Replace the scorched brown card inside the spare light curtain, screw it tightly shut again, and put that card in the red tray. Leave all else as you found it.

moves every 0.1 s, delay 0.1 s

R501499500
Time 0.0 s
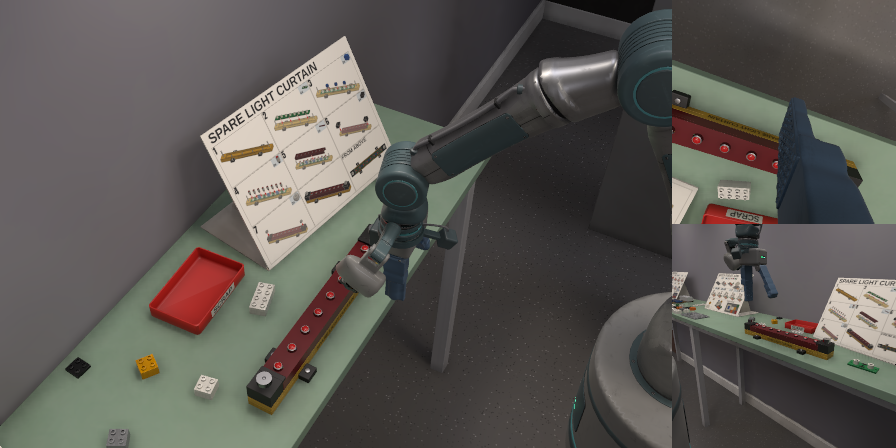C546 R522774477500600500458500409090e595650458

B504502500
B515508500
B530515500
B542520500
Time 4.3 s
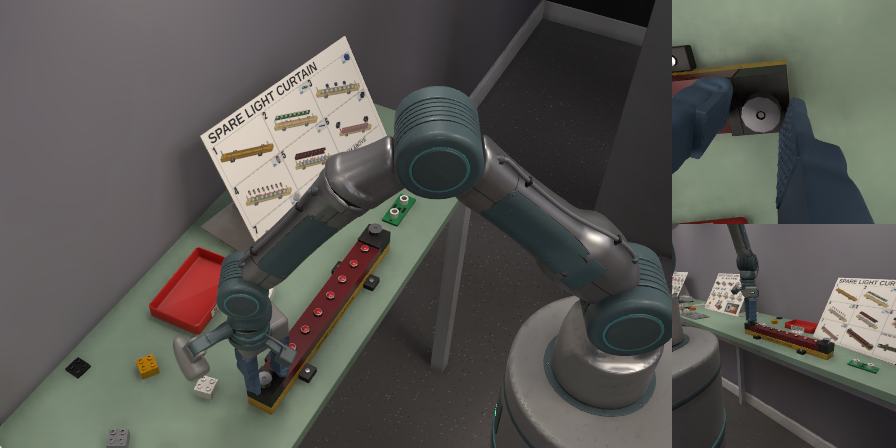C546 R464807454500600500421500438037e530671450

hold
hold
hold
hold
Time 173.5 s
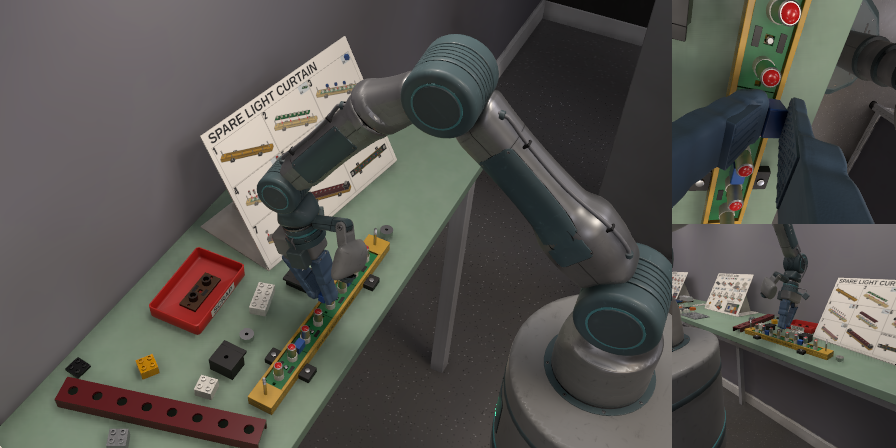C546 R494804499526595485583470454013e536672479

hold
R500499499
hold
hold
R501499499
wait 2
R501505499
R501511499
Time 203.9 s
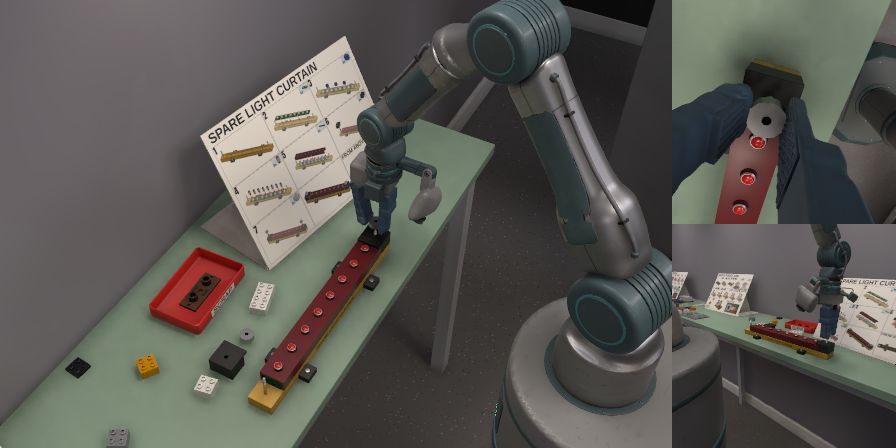C546 R519802542500600500587500450024e559664495

R500506499
R500505498
R500506498
R500506499
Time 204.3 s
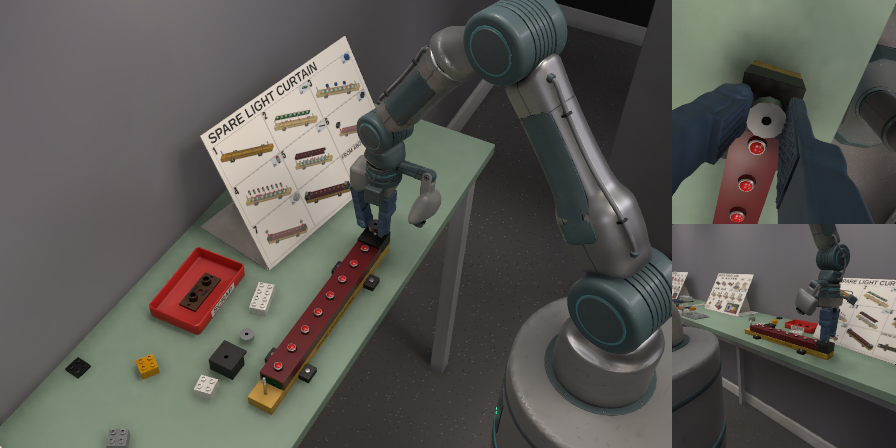C546 R519805542500600501587500451024e558665497

hold
hold
R499500497500524501500
R497500495500547501500
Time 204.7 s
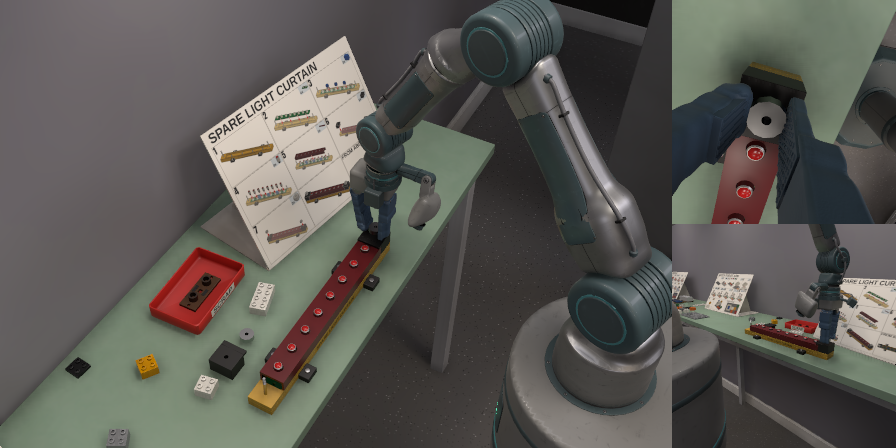C546 R520806542501600500587499451024e558666497

R496500495501558501500
R495500496501558501500
R494500497501559501500
R494500498501559501500
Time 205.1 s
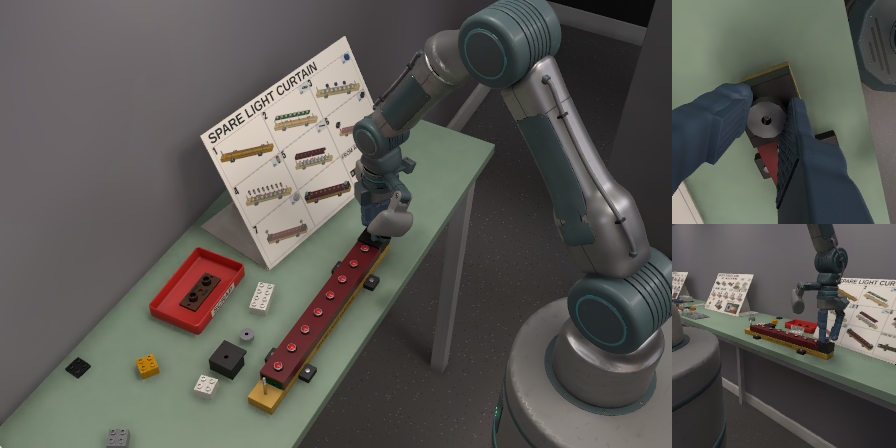C546 R518806541501600500531500405024e557666497

R494500500501559501500
R495500501501559501500
R495500502502559501500
R496500503502559501500
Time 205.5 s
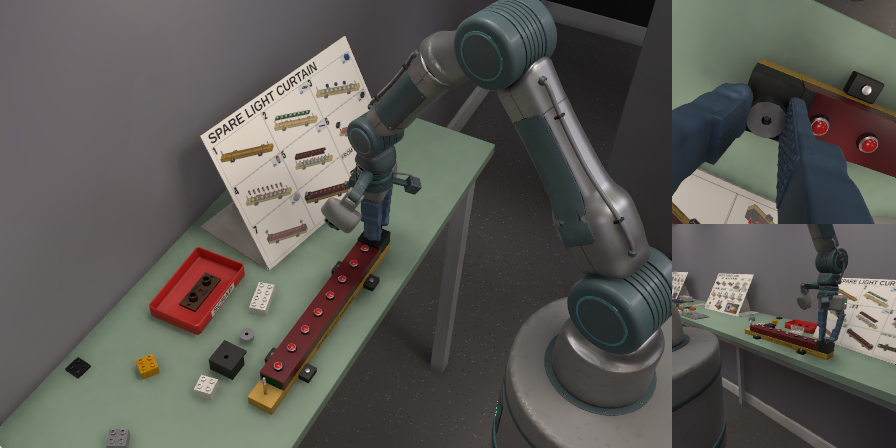C546 R515806541501600499441500419024e555667497

R497500504502559500500
R499500504501559500500
R500500505501559500500
R501500505501559500500
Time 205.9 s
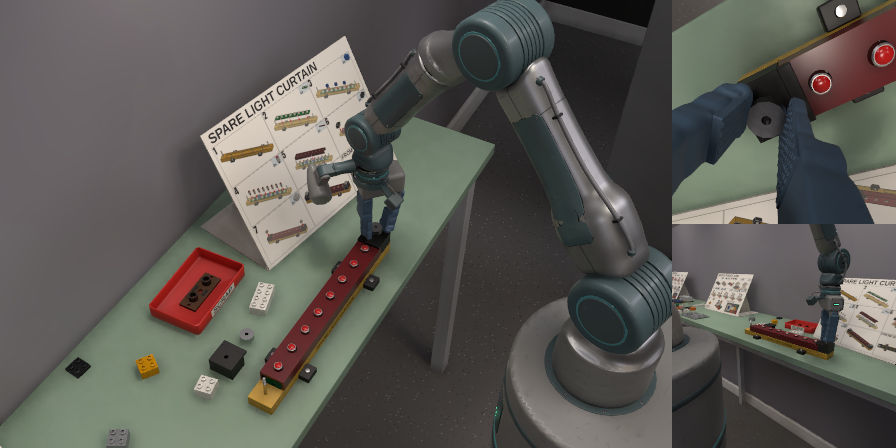C546 R514806543500600499402500480024e555668498

R502500504501559500500
R504500504501559499500
R505500503501559499500
R506499502501559499500
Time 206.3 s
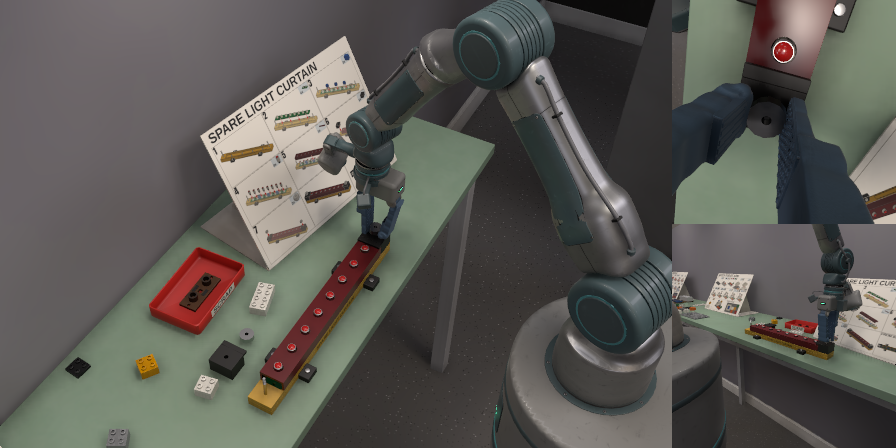C546 R514806545499600499420500560024e556668499

R506499501501559499500
R506499500501559499500
R506499498500558499500
R506499497500554500500
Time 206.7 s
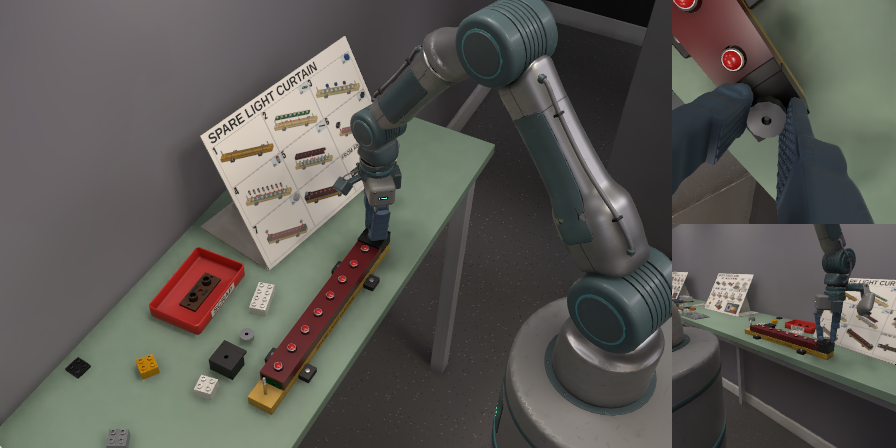C546 R517806546500600500492500600024e557668499

R504499497500535500500
R502499498500514499500
hold
hold
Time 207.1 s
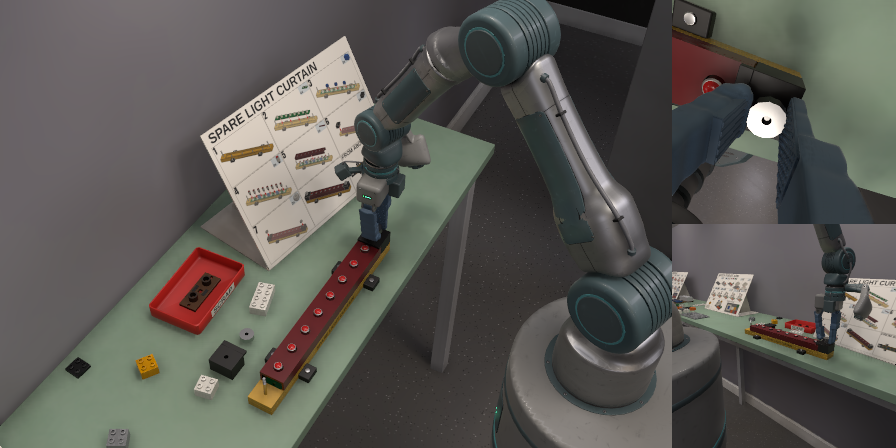C546 R518806546500600500543500590024e557667499

R500499498500500500512
hold
hold
hold
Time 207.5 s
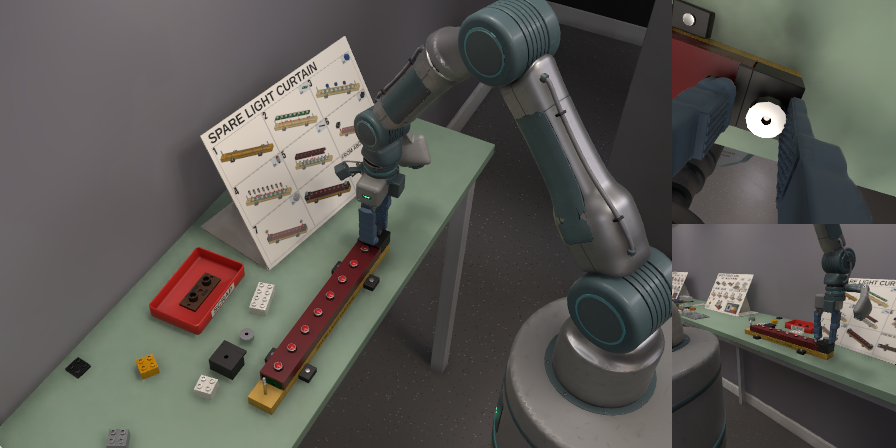C546 R518806546500600500543500590036e557667499

R500500498
R501500500
R501501501500495500500
R499500502500476500500
R495499502500455500500
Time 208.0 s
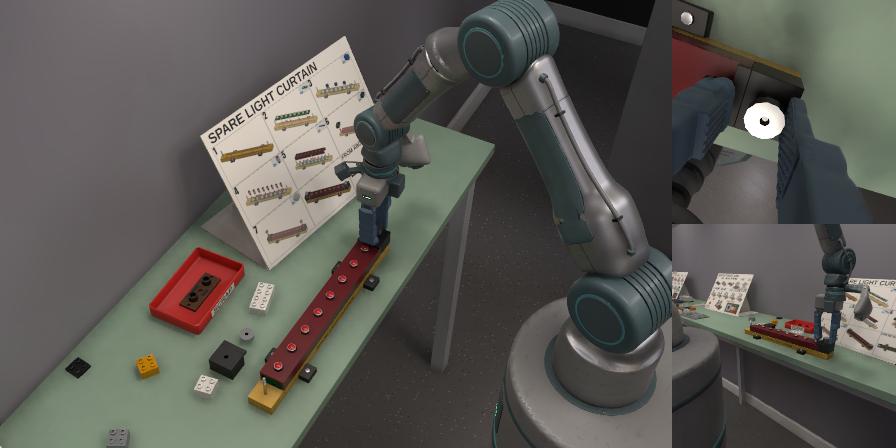C546 R518807547500600500538500593036e557668500

R493498500500444500500
R493498498500442500500
R493498496500441500500
R494499494500441500500
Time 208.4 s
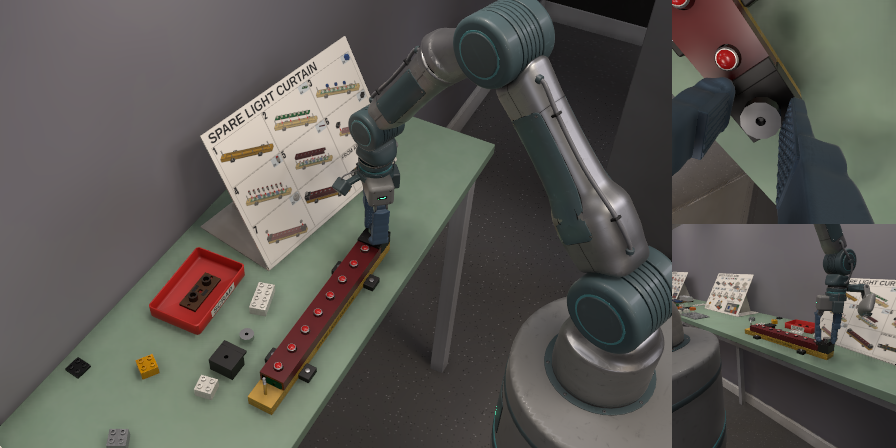C546 R516807547500600500470500596036e556669500

R495499493500442500500
R496499492499442500500
R498498492499442500500
R499499491500441500500
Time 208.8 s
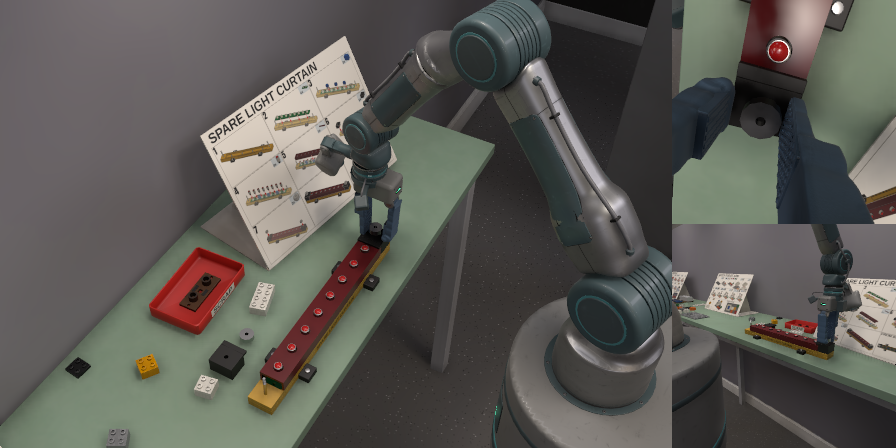C546 R513807545500600500409500541036e554669499

R501499491500441500500
R502498491499442500500
R504498492499442500500
R506499493499442500500
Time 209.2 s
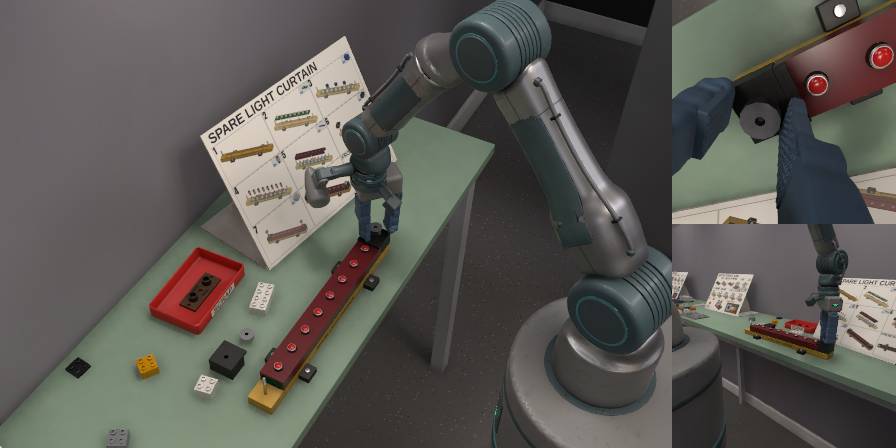C546 R513807542500600500409501459036e554668497

R507499494500442500500
R508499496500442500500
R508499496500441500500
R508499498499441500500
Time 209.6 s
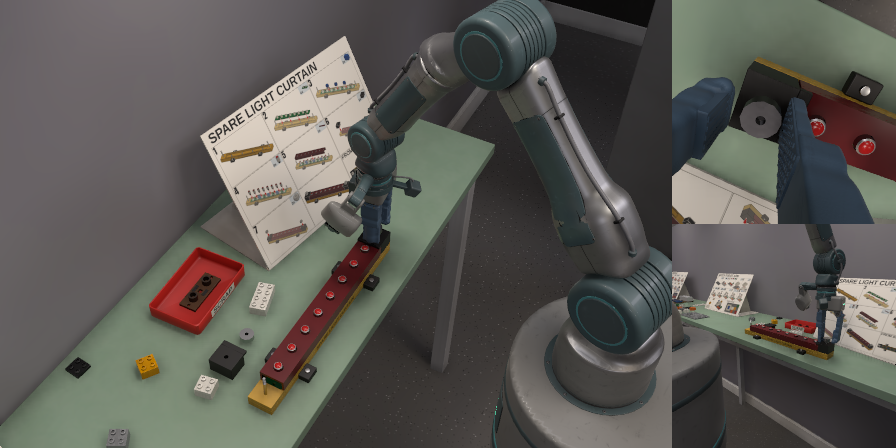C546 R516807540500600501470501405036e556666496

R508498500499442499500
R508498502500442499500
R507499503500442500500
R506499504500442500500
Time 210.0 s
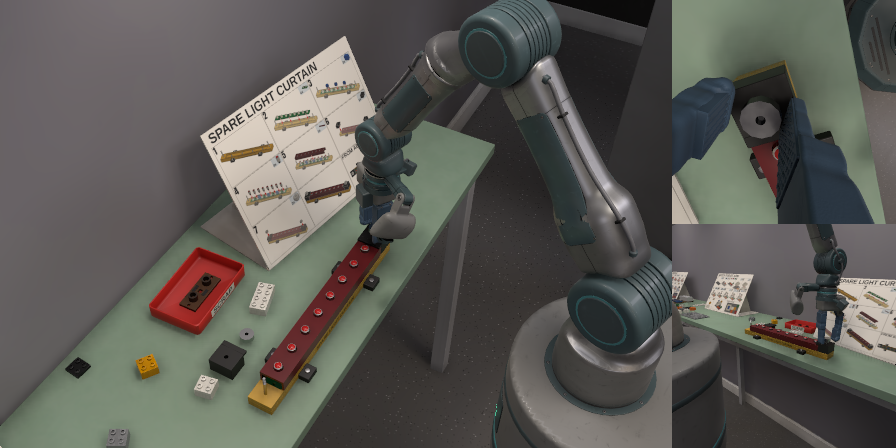C546 R519807540500600500552500414036e557666497

R505499505500441500500
R503498506500441499500
R502499507500442499500
R500499506500446500500
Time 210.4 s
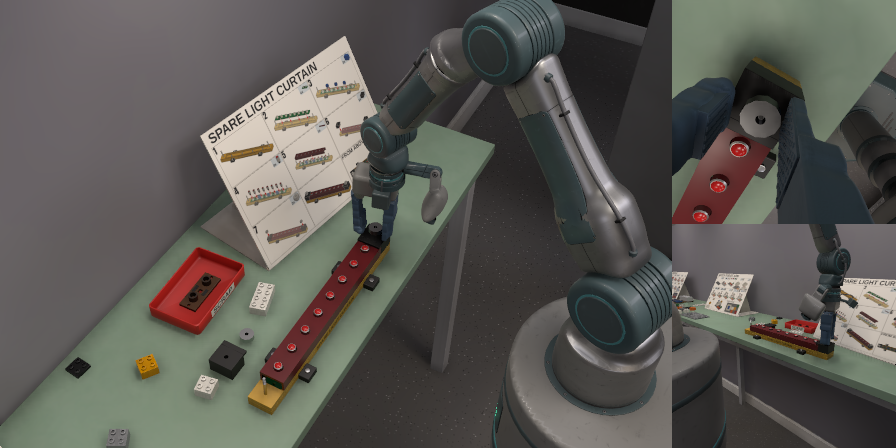C546 R521807542500600500598500482036e558666498

R498499503500465500500
R497498500501486500464
R498498498
hold
